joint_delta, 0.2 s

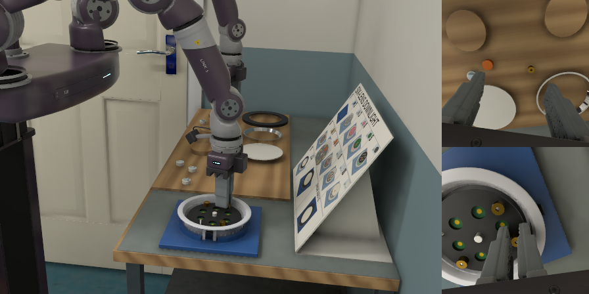R joints -24 55 31 67 0 27 31, 470 -3 51, 1 0 -100, 12 99 0, 12. L joints 42 43 13 102 2 21 -54, 355 450 141, 1 -1 -100, 18 98 -1, 72. Torso joints 807. Base. Camera 718 -951 553, -25 90 -36, 96 28 4

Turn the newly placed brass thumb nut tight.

R500501499499499502501515 B500500500
